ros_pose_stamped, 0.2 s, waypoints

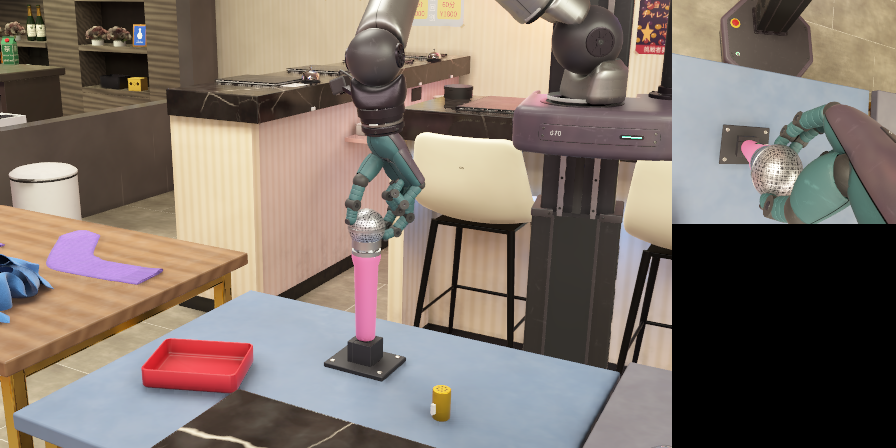R 457 -258 222, 37 -30 -88, -68 56 -47, 45, tips 15 17 124, 24 77 126, 6 77 125, -10 43 56, -22 42 51. Base. Camera 1532 87 548, -90 -33 -28, -34 94 0
pose: {position: {x: 0.4573, y: -0.2579, z: 0.2223}, orientation: {x: -0.414, y: 0.877, z: -0.220, w: 0.106}}
gripper: {position: 0.0451}
thumb: {thumb_x: 0.0154, thumb_y: 0.0168, thumb_z: 0.1243}
index: {index_x: 0.0239, index_y: 0.0770, index_z: 0.1256}
middle: {middle_x: 0.0060, middle_y: 0.0769, middle_z: 0.1255}
ring: {ring_x: -0.0101, ring_y: 0.0433, ring_z: 0.0558}
little: {little_x: -0.0219, little_y: 0.0416, little_z: 0.0507}
base: {forward: 0.0000, left: 0.0000, turn_left: 0.000}

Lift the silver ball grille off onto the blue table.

pose: {position: {x: 0.4563, y: -0.2583, z: 0.2226}, orientation: {x: -0.577, y: 0.779, z: -0.195, w: 0.147}}
gripper: {position: 0.0304}
thumb: {thumb_x: 0.0165, thumb_y: 0.0343, thumb_z: 0.1213}
index: {index_x: 0.0228, index_y: 0.0676, index_z: 0.1243}
middle: {middle_x: 0.0061, middle_y: 0.0675, middle_z: 0.1233}
ring: {ring_x: -0.0102, ring_y: 0.0436, ring_z: 0.0556}
little: {little_x: -0.0215, little_y: 0.0416, little_z: 0.0506}
base: {forward: 0.0000, left: 0.0001, turn_left: 0.000}
